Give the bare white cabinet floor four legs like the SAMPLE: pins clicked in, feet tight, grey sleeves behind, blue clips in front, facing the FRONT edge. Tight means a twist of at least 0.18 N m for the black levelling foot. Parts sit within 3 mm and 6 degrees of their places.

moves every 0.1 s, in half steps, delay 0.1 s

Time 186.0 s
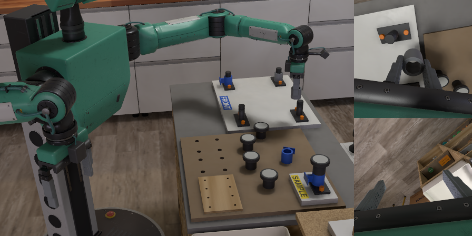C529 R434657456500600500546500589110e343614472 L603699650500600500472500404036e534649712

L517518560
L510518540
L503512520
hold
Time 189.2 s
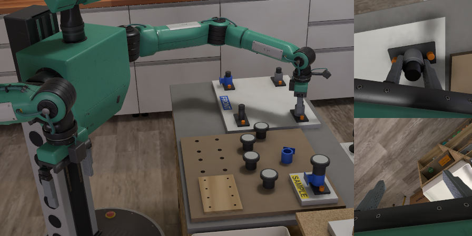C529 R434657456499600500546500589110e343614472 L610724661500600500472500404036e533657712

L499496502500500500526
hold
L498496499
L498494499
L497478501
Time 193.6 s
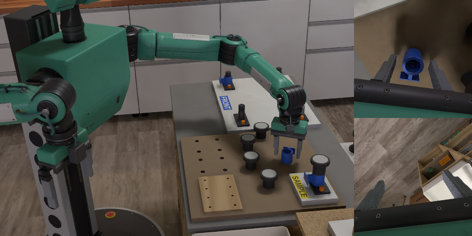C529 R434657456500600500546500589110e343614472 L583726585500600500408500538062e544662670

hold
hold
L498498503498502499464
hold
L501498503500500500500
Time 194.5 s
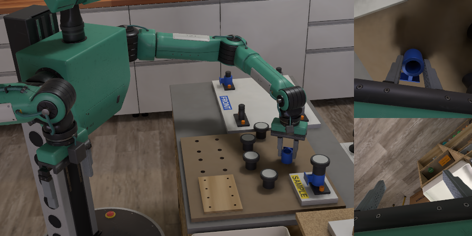C529 R434657456500600500546500589110e343614472 L583727585500600500408500539037e544662670

L498478503500492500500
L496456507500482500500
L492436518500466500500
L486424533500450500500
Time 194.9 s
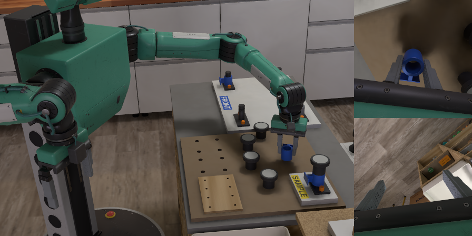C529 R434657456499600500546500589110e343614472 L582722586500600500405500532037e544659671

L478422552500442500500
L470430566499438502500
L464442576499436502500
L461454583501436503500
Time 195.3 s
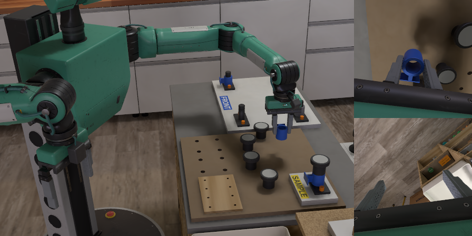C529 R434657456500600500546500589110e343614472 L578706596501600500400501491037e543652683

L459466590502436501500
L458476591502436501500
L457486593501436503500
L456494595501436503500
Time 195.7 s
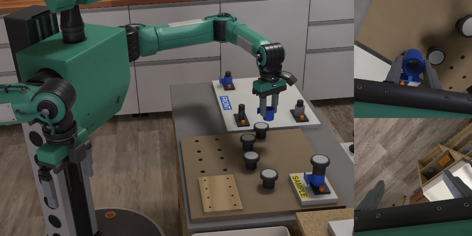C529 R434657456500600500546500589110e343614472 L569699614501600500416501446037e538649702

L456500595502436501500
L455502594500436500500
L456504592500436500500
L458508591501438503500e442498580
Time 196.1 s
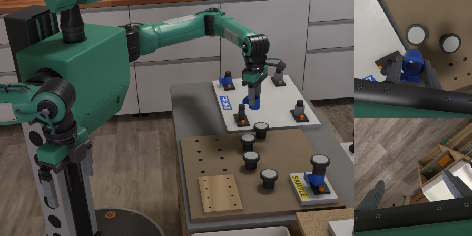C529 R434657456500600500546500589110e343614472 L560698634501600500451500413037e528650722

L460512585501442503500e441496570
L465514575500448500500
L473516556500460500500
L481516538502472501500
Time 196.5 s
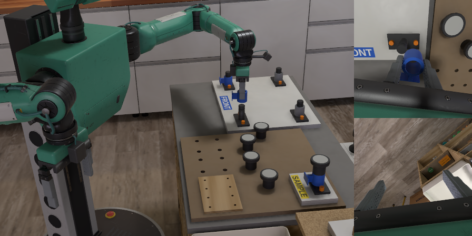C529 R434657456500600500546500589110e343614472 L551701652501600500493500400037e514649738

L490510517502484501500
hold
hold
hold
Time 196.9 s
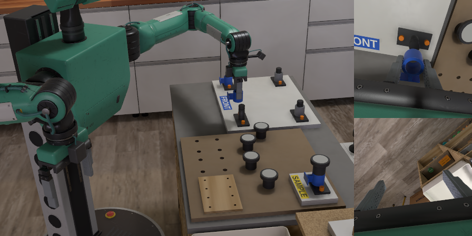C529 R434657456499600500546500589110e343614472 L549704657500600500507500400037e510650742

hold
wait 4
L509508500500502500500
L520516502
L520520502500502500500
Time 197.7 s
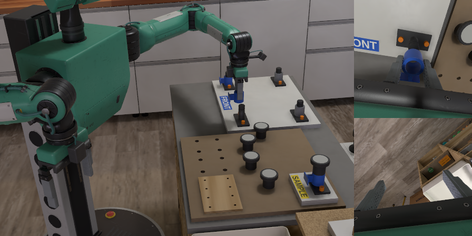C529 R434657456500600500546500589110e343614472 L551705657500600500506500400037e510650742

L511520501
L503518502498502499500
L499516502
L497510501
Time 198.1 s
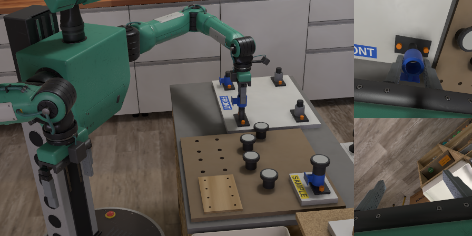C529 R434657456500600500546500589110e343614472 L553709657500600500504500400037e511651741

L497504501
hold
hold
L499522502
L499546502
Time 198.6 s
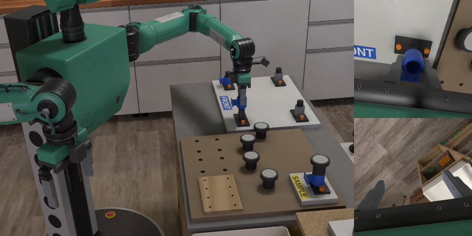C529 R434657456499600500546500589110e343614472 L553710657500600500504500400037e511651741

L497556501
L497550501
L497536501
L500520500
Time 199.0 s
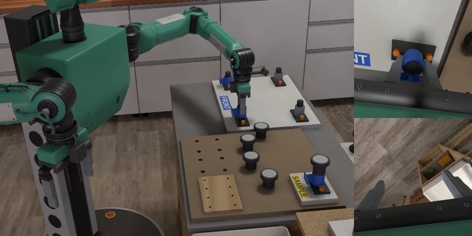C529 R434657456499600500546500589110e343614472 L553722657500600500504500400037e512654740

L500508500
hold
hold
L497498501500500500540
L499496502500500500540
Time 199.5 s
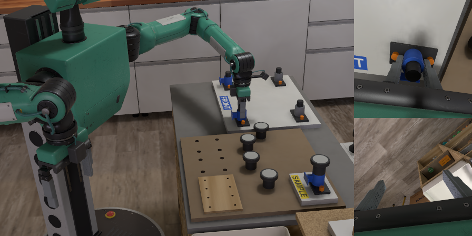C529 R434657456500600500546500589110e343614472 L553724657500600500504500400037e512654740

L499496502500500500533
L499494502
L497478501
L498456499500496500500
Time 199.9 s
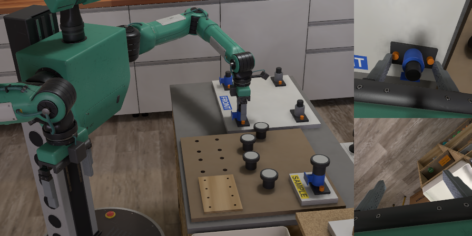C529 R434657456499600500546500589110e343614472 L553724657500600500504500400078e512654740

L502432497500478500500
L507420488500458500500e512482491
L518434460500442500500e535486467
L532460431500434500500e559494439
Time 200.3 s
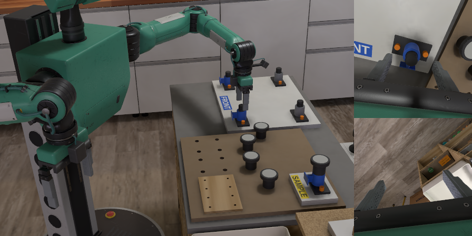C529 R434657456500600500546500589110e343614472 L554711656500600500521500402078e512652740

L540486412502432501500e570502420
L543500407502432501500e568504414
L538516416500436500500e557508417
L530526430498442499500e543514430
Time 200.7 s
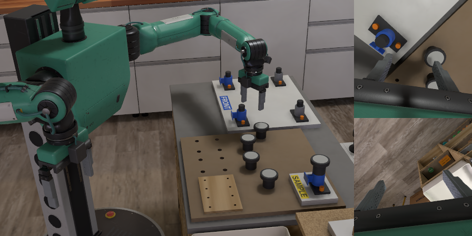C529 R434657456499600500546500589110e343613472 L562706638500600501565501424078e526651724

L519532453498454499500e528514449
L512532475500468500500e515512474
L505518491500482500500
L500506500
